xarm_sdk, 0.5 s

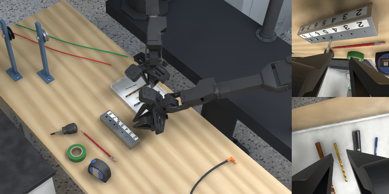R 388 -75 39, 4 1 -100, -2 100 0, 18. L 567 49 88, 56 -51 -65, 67 74 0, 22. Camera 1212 763 1383, -44 -46 -77, -75 66 3
right.set_servo_cartesian([387.9, -75.1, 38.7, 179.7, 2.6, -178.6])
right.set_gripper_position(234)
left.set_servo_cartesian([567.1, 48.8, 87.9, -179.7, 49.4, 138.3])
left.set_gripper_position(286)

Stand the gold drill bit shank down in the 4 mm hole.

right.set_servo_cartesian([389.3, -78.6, 20.3, 179.6, 3.1, -178.5])
right.set_gripper_position(195)
left.set_servo_cartesian([567.2, 48.8, 87.8, -179.8, 49.5, 138.2])
